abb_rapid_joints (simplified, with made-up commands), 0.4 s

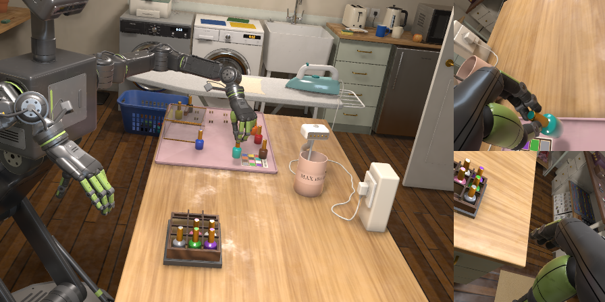R joints 137 86 -116 131 83 -73 39, 387 -312 1058, 0 0 -100, 99 15 0, 96, tips 15 -12 123, 21 106 124, 4 106 125, -13 107 122, -28 104 102. L joints 83 84 -85 90 114 -54 -40, 472 442 958, 6 -4 -100, -79 60 -7, 7, tips 15 -35 124, 24 -58 126, 6 -56 125, -10 -41 57, -22 -42 51. Torso joints 400. Base. Camera 969 -1081 1626, -30 86 -41, 92 38 11
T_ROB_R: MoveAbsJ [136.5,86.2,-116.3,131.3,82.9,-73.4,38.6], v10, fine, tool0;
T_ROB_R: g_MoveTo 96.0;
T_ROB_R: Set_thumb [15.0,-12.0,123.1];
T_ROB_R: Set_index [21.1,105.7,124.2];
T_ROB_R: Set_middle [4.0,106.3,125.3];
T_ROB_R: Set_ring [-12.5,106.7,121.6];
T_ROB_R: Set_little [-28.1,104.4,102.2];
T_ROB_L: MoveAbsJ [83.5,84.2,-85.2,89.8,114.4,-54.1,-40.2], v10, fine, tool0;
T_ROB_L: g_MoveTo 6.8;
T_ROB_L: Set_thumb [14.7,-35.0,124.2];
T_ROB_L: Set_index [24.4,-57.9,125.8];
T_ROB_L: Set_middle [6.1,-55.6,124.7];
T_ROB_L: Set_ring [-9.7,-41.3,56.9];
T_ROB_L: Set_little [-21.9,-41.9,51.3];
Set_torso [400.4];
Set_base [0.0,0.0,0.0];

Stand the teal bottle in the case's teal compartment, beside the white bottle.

T_ROB_R: Set_thumb [14.9,-12.0,123.1];
T_ROB_L: MoveAbsJ [88.4,80.7,-80.7,96.9,105.3,-58.7,-22.5], v200, fine, tool0;
T_ROB_L: g_MoveTo 0.0;
T_ROB_L: Set_thumb [16.7,-43.3,121.6];
T_ROB_L: Set_index [23.0,-52.1,123.8];
T_ROB_L: Set_middle [6.1,-54.0,124.3];
T_ROB_L: Set_ring [-10.1,-42.0,58.0];
T_ROB_L: Set_little [-20.9,-40.9,52.8];
Set_base [-0.2,0.1,0.0];
